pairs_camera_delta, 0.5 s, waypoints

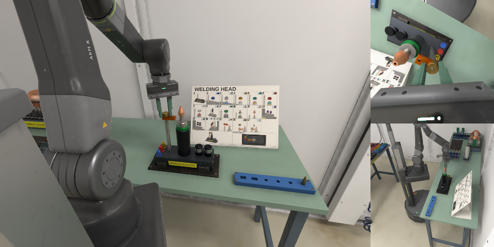R -78 -39 658, 6 88 46, -95 18 -24, 27. Base. Camera 504, -6 -88 -46

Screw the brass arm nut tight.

position x=+0 y=-1 z=+0 rotation rx=+0.4 ry=+7.3 rz=+3.8 grip=-11 | base forward=+0 left=+0 turn_left=+0.0
